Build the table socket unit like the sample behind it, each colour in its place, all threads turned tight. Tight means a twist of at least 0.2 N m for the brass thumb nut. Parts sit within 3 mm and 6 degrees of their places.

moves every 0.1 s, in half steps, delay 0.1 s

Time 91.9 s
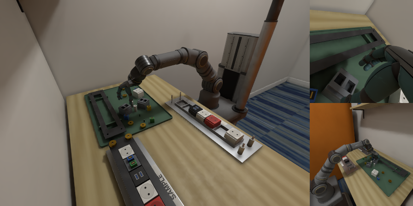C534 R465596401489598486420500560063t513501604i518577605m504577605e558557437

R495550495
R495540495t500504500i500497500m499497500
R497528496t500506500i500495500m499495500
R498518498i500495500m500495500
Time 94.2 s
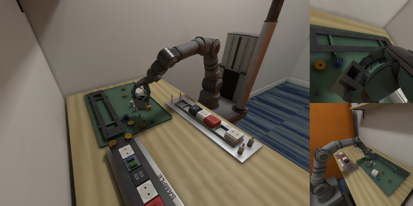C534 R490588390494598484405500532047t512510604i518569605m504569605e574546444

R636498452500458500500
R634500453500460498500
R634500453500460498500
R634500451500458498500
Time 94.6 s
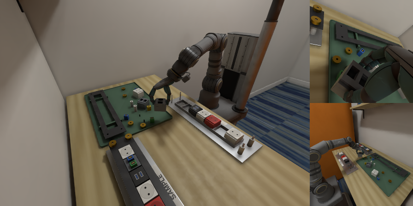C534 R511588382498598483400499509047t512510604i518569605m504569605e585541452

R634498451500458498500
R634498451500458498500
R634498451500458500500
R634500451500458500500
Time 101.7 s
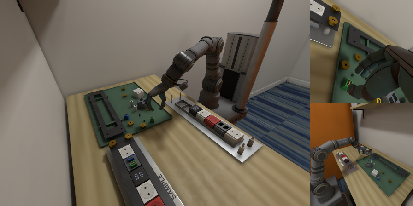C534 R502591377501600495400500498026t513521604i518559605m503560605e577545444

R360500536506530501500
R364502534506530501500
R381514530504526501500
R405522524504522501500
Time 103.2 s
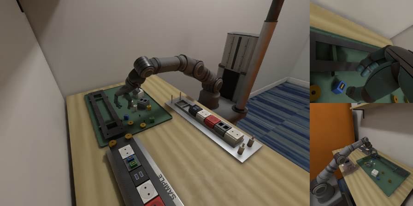C534 R467594386500600500403500524031t513518604i518561605m503561605e552567429

hold
R500518502500498500500
R500538502500494498500
R502552502
R502556502
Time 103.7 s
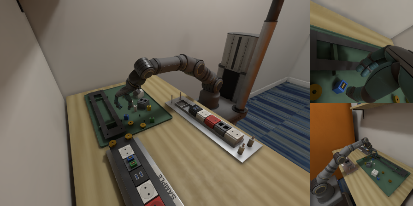C534 R467597386500600500403500523031t513518604i518561605m503561605e554565431

R502550502500498500500
R500542502t500502500i500498500m500497500
R500528502t500504500i500496500m500495500
R498518502
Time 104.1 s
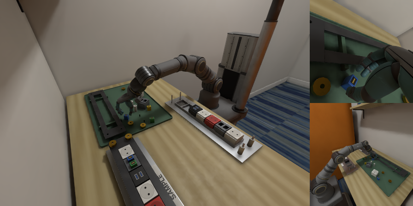C534 R467604386500600500402500522030t513518604i518561605m503561605e555563431

R498510500t500504500i500496500m500495500
Ri500496500m500495500
Rt500503500i500496500m500495500
R500500502t500503500i500496500m500495500
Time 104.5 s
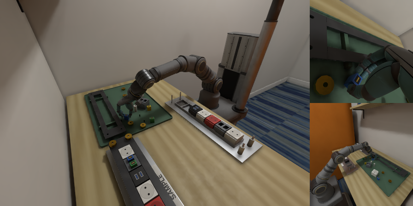C534 R467607386500600500402500522019t513523604i518555605m503554605e555563431

Rt500499500i500496500m501500500
Rt500501500i500499500m500499500
Rt500506499i500498499m500498499
Rt501511497i499496498m500496498
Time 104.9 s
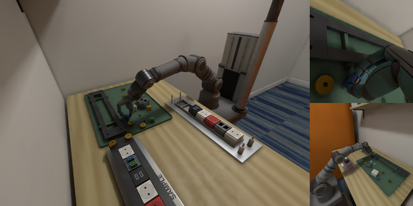C534 R467607386500600500402500522018t513522604i518553605m504552606e555563432

R500494500t501511497i499495498
R502470500500498500500t501511497i499494498m500495498
R510440498500494500500
R537418492498486500500
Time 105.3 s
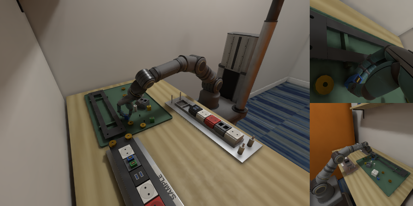C534 R467606386500600500402500521016t513525604i517554605m503552605e555563432

R568412482500480500500
R601426473500474500500
R622446467500474500500
R634468465500472500500
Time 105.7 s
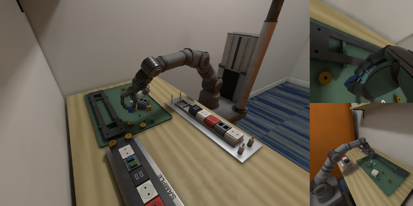C534 R476593383500600500401500512016t513524604i517553605m503552605e561557434

R640482464500472498500
R642490464500472498500
R644496463500472498500
R644498463500472500500t499510498
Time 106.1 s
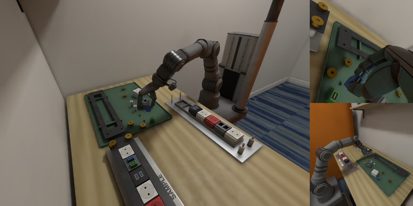C534 R498589377500600500400500497016t513524604i517553605m503552605e574547441

R644500463500472498500
R642500464502472498500
R642500464502472498500
R642500464502472500500
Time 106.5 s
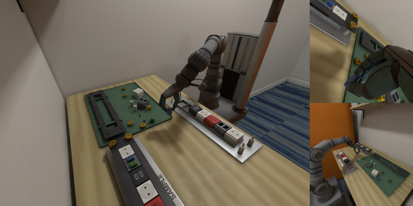C534 R521589371500600500402500482016t512524605i517553605m503552605e584543447

R642498464500472500500
R642498462500472500500
R642498462500472498500
R642500462500472498500
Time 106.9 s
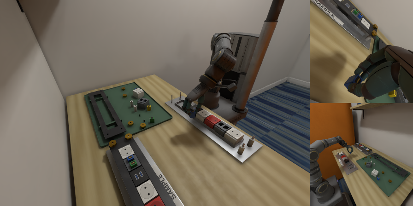C534 R543589365499600500406499467016t512524605i517553605m503552605e590541451

R638502464500474498500
R622508469500476498500
R599516475500480500500
R564516483500486500500
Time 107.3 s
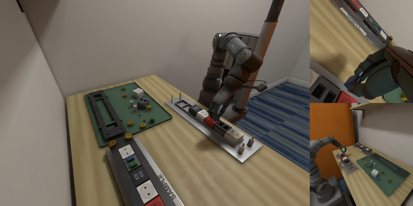C534 R565590358500600500412500453016t512524605i517553605m503552605e593541452

hold
R512504498500496498500
hold
hold
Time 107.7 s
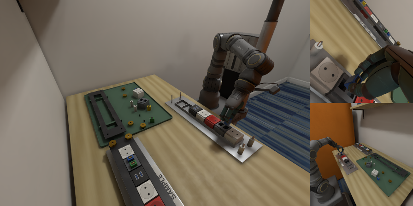C534 R573592356500600500415500448016t512524605i517553605m503552605e593541451

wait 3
R496498501
hold
hold
R496500501
hold
hold
R496502501499492496500t501511497i501495499m500496499
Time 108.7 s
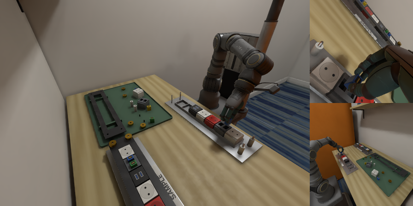C534 R573592356500600500415500448016t512524605i517553605m503552605e593541451

R496506501499486492500
R496508499496480489500
R496510499496478487500
R494512501493484483500
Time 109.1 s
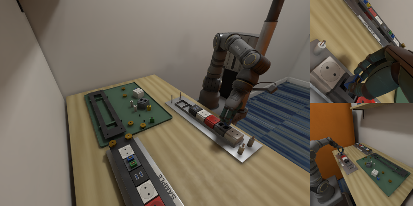C534 R573593356503600500418503443016t513525604i518554605m503552606e593541452

R492516503493490481500t500507498i499496499m501496499
R492516503493496485500
R492512503
hold
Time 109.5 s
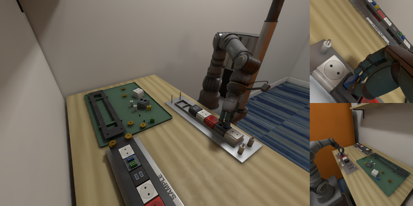C534 R573595356512599497423507437016t513524604i518554605m503552606e594540454

R492504501500500498500
R494502501500500500500
R494502501503500504500
R498502500503500508500
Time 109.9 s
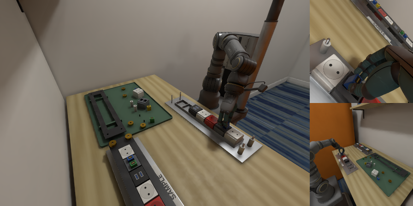C534 R572596356514599496423508437016t513524604i518554605m504552606e594540455

R502504500506500511500t501508498m500496498
R504504499507500515500
R506504497507500517500t501509497
R506504499505500515500
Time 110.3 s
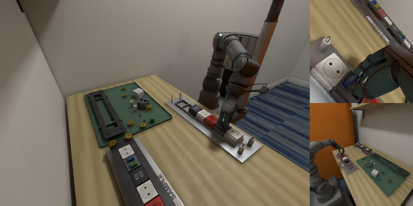C534 R572597356509600499423506437016t513524604i518554605m503552606e593541453

R506506497504500513500i500495499
R504510499
R502514500
hold
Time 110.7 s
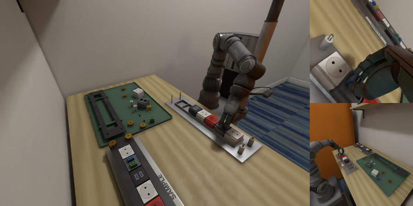C534 R573598356501600501422502437016t513525604i518554605m503552606e593541452

hold
hold
hold
Rt500507499i500496499m500497499
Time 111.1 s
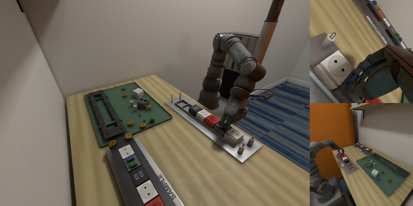C534 R573599356500600502422501437016t513525604i518554605m503552606e593541452

Rt500502500i500499500m500499500
R498498500t500499500i500501500m500501500
Ri500501500m500501500
R496496501t500498500i500502500m500502500
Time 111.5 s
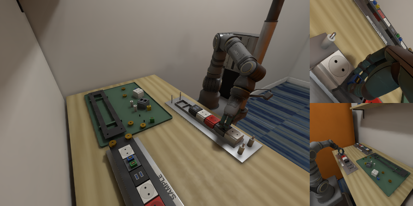C534 R573599356500600502422501437019t513523604i518555606m503553606e593541452

R496492501t500501500i500499500m500499500
R490470500t500498500i500502500m500502500
R475450498t500492500i500508500m500510500
R440448504500498500500t500486500i500514500m500516499
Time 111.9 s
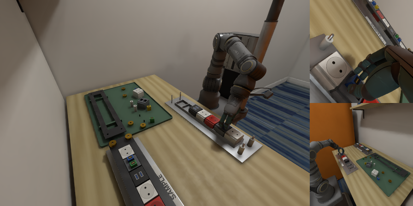C534 R573597356500600502422501437021t513522604i518556606m503554606e593541452

R401462515t500483500i500517500m500518499
R373480526500496500500t500489500
R360490534
R355496541t500498500
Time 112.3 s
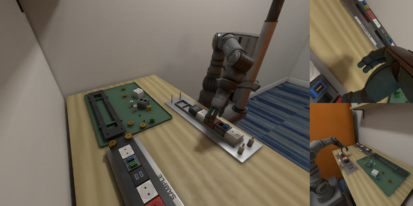C534 R555591358501600502423502436056t513505604i518574606m503574605e592541453

R356498547498498500500
R358500557
R363500564498498500500
R366500572
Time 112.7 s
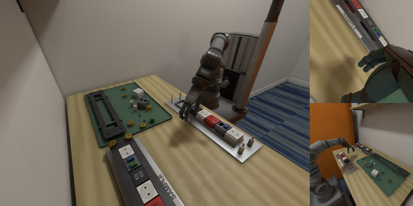C534 R536591365501600501424501435057t513504604i518574606m503574605e590541453

R370498579
R375498586500498502500
R380498594
R387500600500496500500
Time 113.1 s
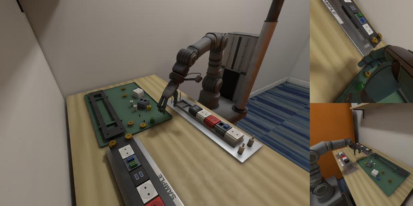C534 R513591379500600501425501434057t513504605i518574606m503574605e586541454

R392500606
R399500611
R405500618
R411500623498498502500
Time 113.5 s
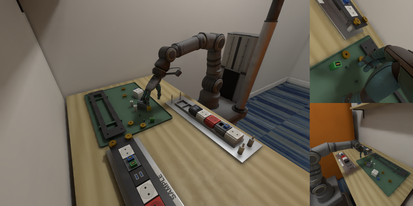C534 R499591394501600501426501433057t513504605i518574606m503574605e583541455

R418498628
R427500630498496500500
R434500635500496500500
R440500638
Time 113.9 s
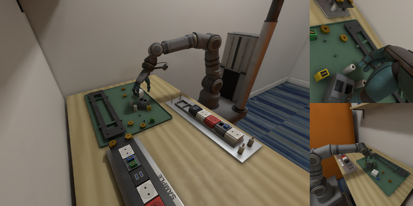C534 R486591414500600500426500432057t513504605i518574606m503574605e579542456

R446500637
R456504623500498500500
R467510603500498500500
R479510568
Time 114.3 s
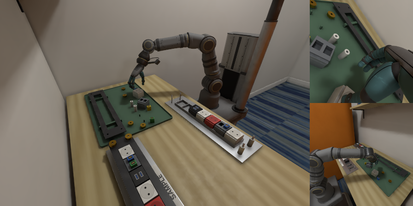C534 R477591437500600500428500431057t513504605i518574606m503574605e572544459

hold
hold
hold
hold
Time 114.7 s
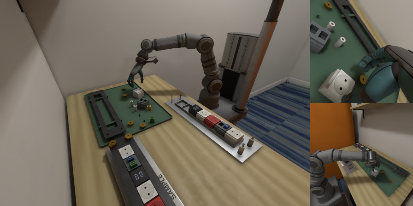C534 R476592442500600500428500431057t513504605i518574606m503574605e571544460

hold
hold
hold
R502500498
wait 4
R500520500500496500500
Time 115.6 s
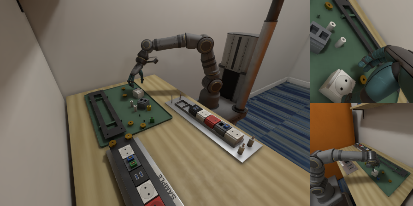C534 R476592441500600500428500431057t513504605i518574606m503574605e571544460

R500538500498492500500
R500554500
R500558500
R500552500500498500500
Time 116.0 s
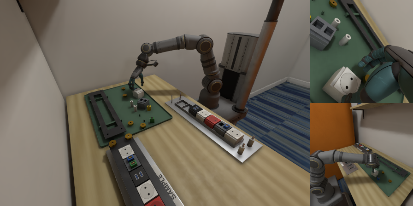C534 R476598441500600499430500429057t513504605i518574606m503574605e570545460

R500540500t500503500i499498500m500497500
R500528500t500505500i499496500m500495500
R500518500t500505500m500495500
Rt500505500i500496500m500495500
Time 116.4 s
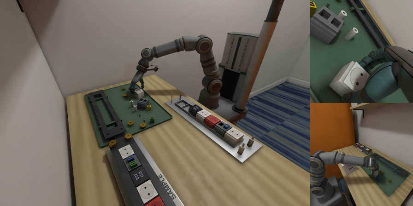C534 R476605441500600500430500428051t513507605i517572606m503571605e570545460

R498504500t500504500i500496500m500495500
Rt500504500i500496500m500495500
Rt500499500i500495500m501500500
Ri500495500m500501500
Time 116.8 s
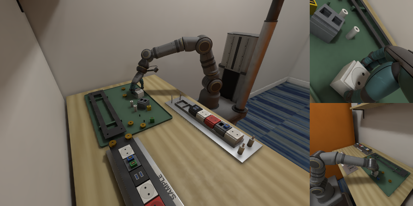C534 R476605441500600500430500428044t513510605i517567606m503566605e569545460

Rt500501500i500499500m500499500
Rt501512499i500495499m500496499
Rt501522497i500489498m500493499
R500496500t502526494i500485497m500492498
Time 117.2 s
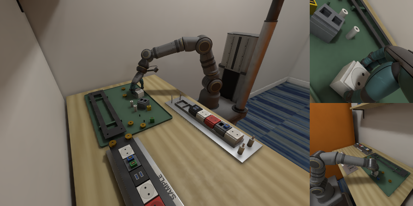C534 R476605441500600500430500428042t513511605i518566605m503566605e569545460

R502474500500494500500
R506448497500488500500t502525494i499483496m500490498
R519430491500476500500
R534424484500464500500
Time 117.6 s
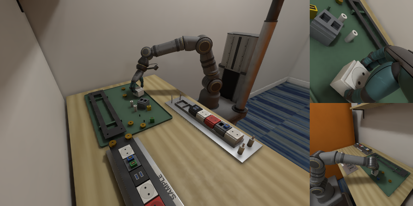C534 R477601441500600500433500426040t513513604i517565605m503566605e570545460

R552434475500456500500
R568446470500452500500
R577462464500450500500
R583472461500450500500
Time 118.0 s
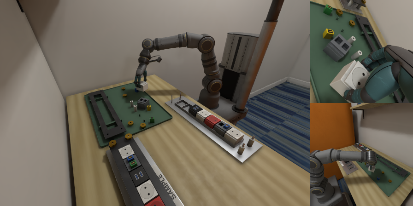C534 R487590436500600500455500411040t513512605i517565605m503565605e574543461

R586482459500450498500
R588488458500452498500
R588494458500450498500
R588496458500450498500
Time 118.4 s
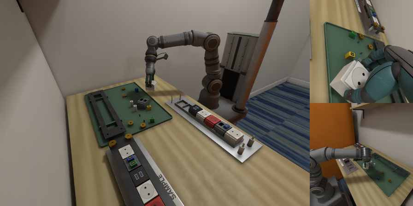C534 R501588430500600500481500402040t513512605i517565605m503565605e581541461

R587498461500450500500
R586498459500452500500
R588498458500452498500
R588500458500452498500
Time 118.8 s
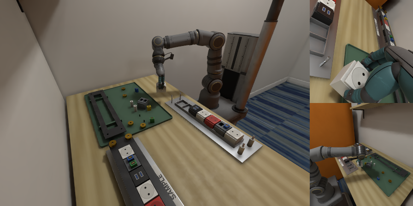C534 R513588424499600500504500400040t513512605i517565605m503565605e585541461

R589500460500450498500
R587500461500450500500t500525494
R588500458500450498500
R585506461500452498500
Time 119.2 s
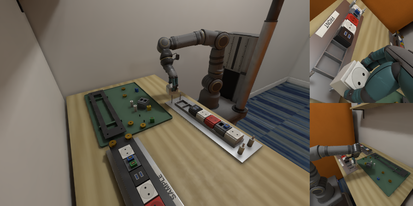C534 R529588416500600500534500406040t512512605i517565605m503565605e592540462

R570524468500458498500
R549540477500466500500
R528538487
hold
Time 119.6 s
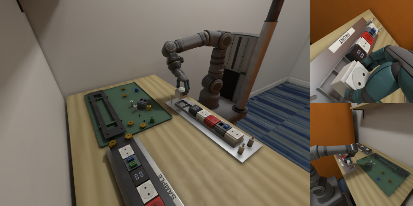C534 R538592412500600500551500414040t512512604i517565605m503565605e594540462

hold
hold
hold
hold
R498516500497500494500
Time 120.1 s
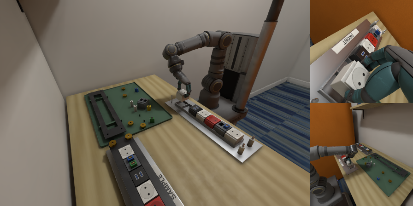C534 R539594412500600500554500416040t512512604i517565605m503565605e594540462

R498532500496502490500
R496538501494502489500
R494532501494502489500
R494522503496500490500
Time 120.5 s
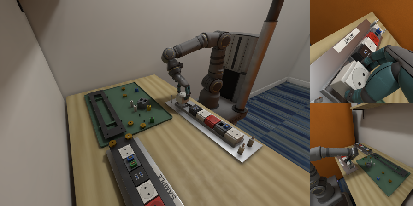C534 R539599412505600497553495415040t512512604i517565605m503565605e592540461

R494516503
R494510501
R492504501
R492502501t503525494
